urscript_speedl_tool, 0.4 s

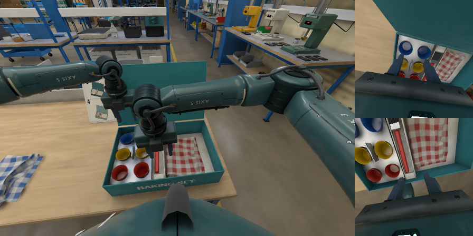R -54 379 239, 5 100 2, 99 -5 13, 51. L -204 369 394, 1 100 0, 99 -1 16, 52. Base. Head 0 43. Camera 557, 0 68 73, 100 0 0

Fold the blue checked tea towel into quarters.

speedl(in_tool([0.000, 0.000, 0.000, 0.00, 0.00, 0.00]), a=5) # right
rq_move(137) # right
speedl(in_tool([0.000, 0.000, 0.000, 0.00, 0.00, 0.00]), a=5) # left
rq_move(133) # left
set_base([-0.015, 0.128, 0.025])
set_head([0.00, 0.00])
